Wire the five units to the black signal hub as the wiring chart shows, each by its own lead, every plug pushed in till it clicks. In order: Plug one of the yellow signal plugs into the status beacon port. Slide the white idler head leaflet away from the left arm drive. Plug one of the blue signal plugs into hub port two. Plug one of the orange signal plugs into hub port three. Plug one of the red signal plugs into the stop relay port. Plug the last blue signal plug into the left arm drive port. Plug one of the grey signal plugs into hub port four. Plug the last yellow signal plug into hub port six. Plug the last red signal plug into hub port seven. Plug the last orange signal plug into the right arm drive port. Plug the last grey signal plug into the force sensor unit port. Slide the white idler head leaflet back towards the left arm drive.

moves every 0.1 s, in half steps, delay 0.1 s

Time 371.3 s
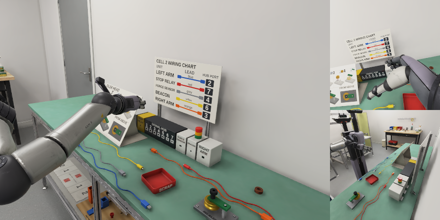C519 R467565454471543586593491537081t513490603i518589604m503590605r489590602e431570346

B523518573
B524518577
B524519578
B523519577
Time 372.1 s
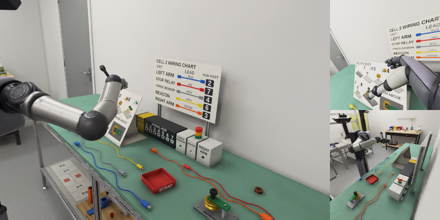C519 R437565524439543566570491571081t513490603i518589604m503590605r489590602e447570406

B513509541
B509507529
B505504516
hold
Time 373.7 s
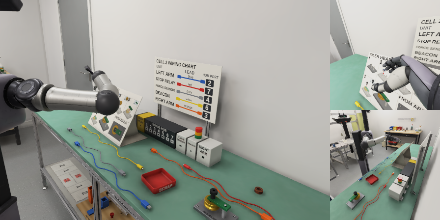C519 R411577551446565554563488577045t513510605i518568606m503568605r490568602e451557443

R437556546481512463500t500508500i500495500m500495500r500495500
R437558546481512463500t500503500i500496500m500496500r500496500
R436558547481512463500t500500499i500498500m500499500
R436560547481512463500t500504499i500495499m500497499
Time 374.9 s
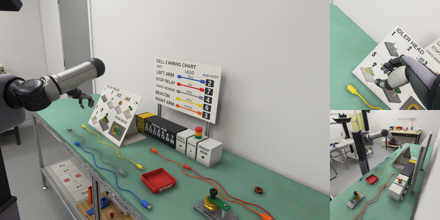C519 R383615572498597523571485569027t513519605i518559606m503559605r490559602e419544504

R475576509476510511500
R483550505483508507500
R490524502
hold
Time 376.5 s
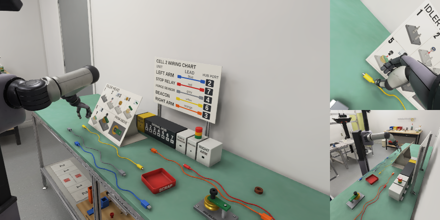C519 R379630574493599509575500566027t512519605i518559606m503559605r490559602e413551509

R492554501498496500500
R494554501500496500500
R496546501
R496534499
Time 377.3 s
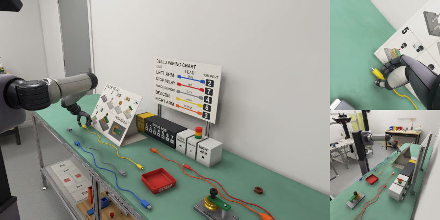C519 R378643574492599508574500567027t512519605i518559606m503559605r490559602e410559511

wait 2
R500502498
R500504498
R498508498
R498508498
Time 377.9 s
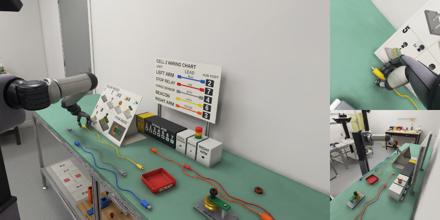C519 R378644574492599508574500567027t512519605i518559606m503559605r490559602e410559511

R498508498
R498508498
R498508498
R498508498
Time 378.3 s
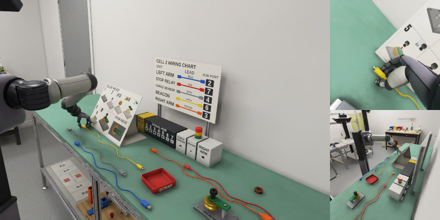C519 R378645574492599508574500567027t512519605i518559606m503559605r490559602e410560511

R500508498
R498510498m500501500
R498498498
hold
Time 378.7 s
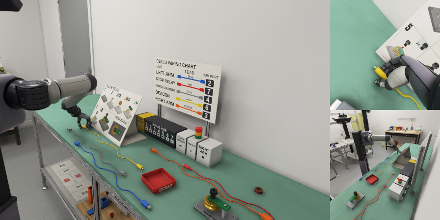C519 R378646574493599509574500567026t512519604i518559606m503558604r490559602e409561511

Rm500501501
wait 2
Rm500501501
Rt500505500i500494500m500496500r500495500
Rm500495500
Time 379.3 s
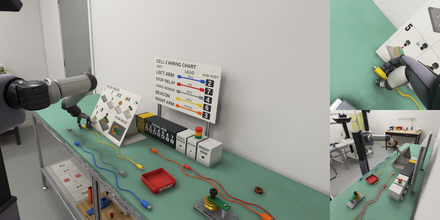C519 R378646574492599508574500567025t513520605i518558606m503558605r490558602e409560511

Rt500505500i500493500m500495500r500494500
Rt500505500i500493500m500495500r500494500
Rt500504500i500493500m500495500r500494500
Rt500505500i500493499m500495500r500494500
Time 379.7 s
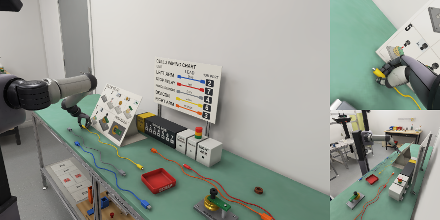C519 R378646574492599508574500567014t513525605i518551606m503553605r490552602e409560511

R498502498t500499500i500498499m500495500r500494500
R498504498t501506498i500494498m500499499r500494500
R498508498t501514496i499490497m500496498r500494500
R496510499t502521493i499487495m500495497
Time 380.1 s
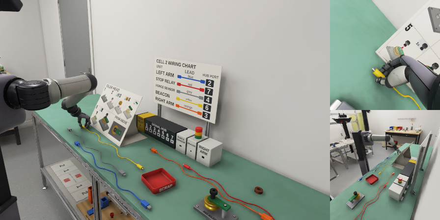C519 R378646575492599508574500567011t513525605i518548606m503550605r489544603e409560511

Ri499487495m500495498r501496498
Ri499487495r501496498
hold
Rr500497499
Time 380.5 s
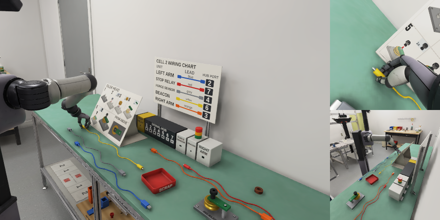C519 R378646575492599508574500567010t513526605i518548606m503549604r489544603e409561511

R498506498
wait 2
R496496499
R498486498
R498466498
R501446496
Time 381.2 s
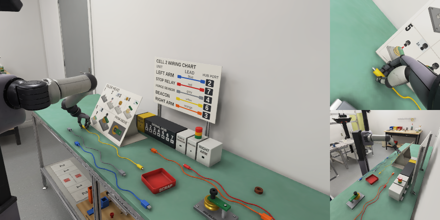C519 R378645575492599508574500567010t513526605i518548606m503549605r489543603e410559511

R508434486502502498500
R516436477502504498500
R533446459503510495500e540464474
R550460442505516495500
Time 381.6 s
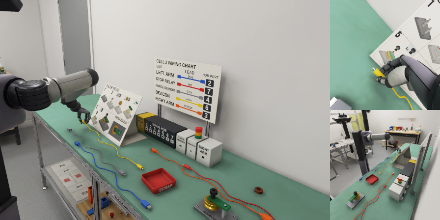C519 R380634572493599509575499566010t513526605i518548606m503549605r489543603e414551508

R563472425509520492500
R572480415511522492500
R575484411511522492500
R576486408511522492500e563490443
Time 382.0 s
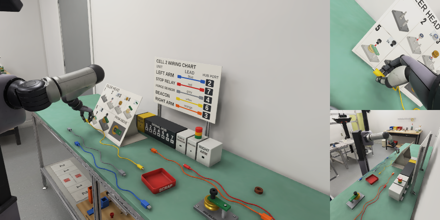C519 R389630561498599514581493558010t513526605i518548606m503548605r489543603e422548502

R576486408511524492500
R575486411511524494500
R568486418511522494500
R560488428509518494500
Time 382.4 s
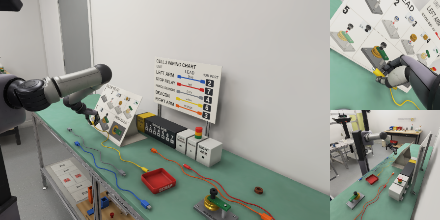C519 R404627545505598521588486546010t513526605i518548606m503548605r489543603e433546492

R545492445507514495500
R530494464506510497500
R513498481
hold
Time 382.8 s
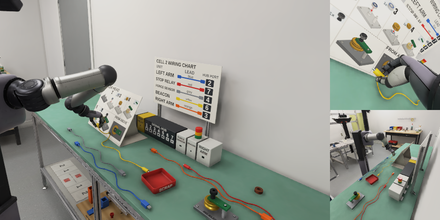C519 R413626535509596526591482536010t513526605i518548606m503548605r489543603e439546483

R500500498
hold
hold
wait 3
B496494500
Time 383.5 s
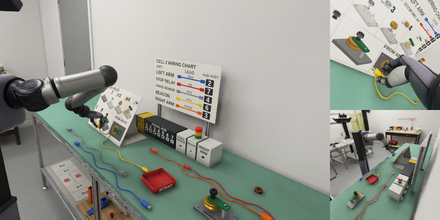C519 R414626534510596526592481535010t513526605i518548606m503548605r489543603e440546482

B488484499
R501498496 B479472498
B472462496
B467455496
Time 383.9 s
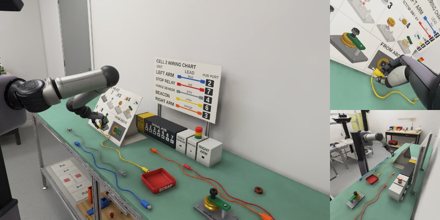C519 R420626527510596526592481535010t513526605i518548606m503548605r489543603e449546471

B465452496
B465452496
B468457496
B474464497
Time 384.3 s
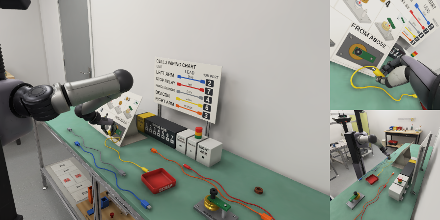C519 R439626506510596526592481534010t513526605i518548606m503548605r489543603e466546451

B482475498
B490487499
hold
hold
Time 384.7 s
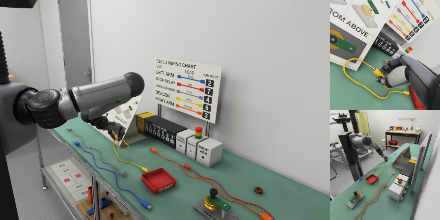C519 R447626496510596526592481533010t513526605i518548606m503548605r489543603e471546445

hold
hold
hold
hold
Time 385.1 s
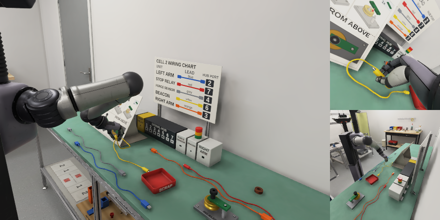C519 R446626497510596526592481533010t513526605i518548606m503548605r489543603e471546444

hold
R496498501
hold
hold
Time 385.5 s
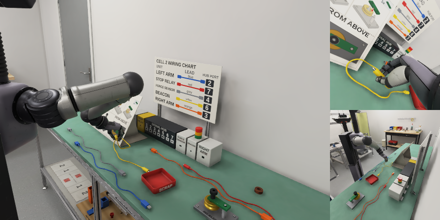C519 R446626497510596526592481533010t513526605i518548606m503548605r489543603e471546444

hold
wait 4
R500498500
R511498496500504500500
R529500492502510500500
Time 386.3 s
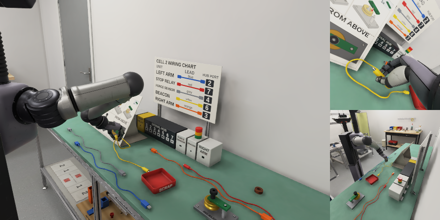C519 R446626497510596526592481533010t513526605i518548606m503548605r489543603e471546444

R557500487502520498500
R580500483504528497500
R600498479504534497500
R612498477506538497500
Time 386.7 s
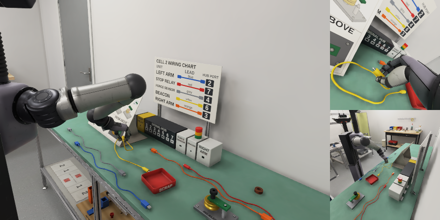C519 R460626495515596525596480519010t513526605i518548606m503548605r489543603e475547436

R617498474506540497500
R619500474506540497500e522524435
R619500474507540497500
R620500475507540497500
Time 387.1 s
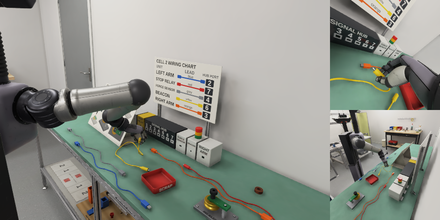C519 R481626490522594524598479494010t513526605i518548606m503548605r489543603e479550425

R620498475509540496500
R620498475509540496500
R620498475511540496500
R617500474511540496500
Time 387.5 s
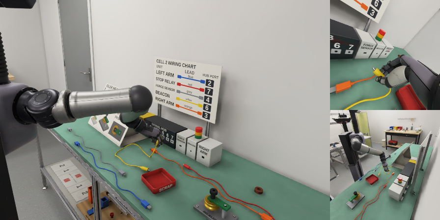C519 R503626486530593523593478469010t513526605i518548606m503548605r489543603e481553419

R609500475512536498500
R598498480509532496500
R572498484507524497500
R549498491506516497500
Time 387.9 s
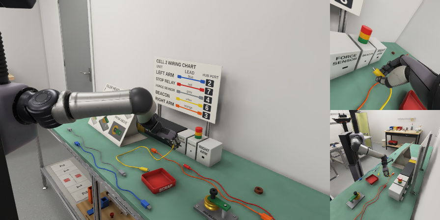C519 R522626482536591523584479450010t513526605i518548606m503548605r489543603e481554419

R523498494
hold
hold
R498498500
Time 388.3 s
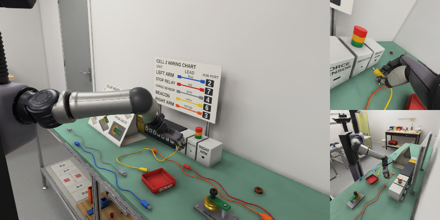C519 R525626481537590522582480447010t513526605i518548606m503548605r489543603e481554419

hold
hold
hold
hold
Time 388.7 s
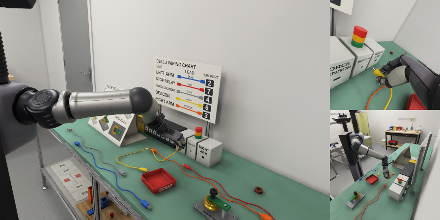C519 R525626481537590522582480447010t513526605i518548606m503548605r489543603e481554419

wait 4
R502498502499504504500
R507498503498508511500
R513496504496514521500
R517496505495516527500
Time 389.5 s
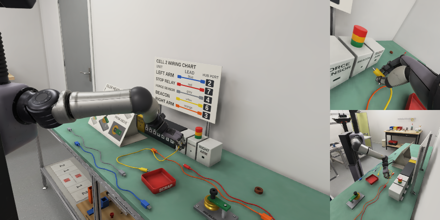C519 R526626481534592521581482445010t513526605i518548606m503548605r489543603e480553421

R520496506493520530500
R520498508491520530500
R518504509493518528500
R516512507494516523500
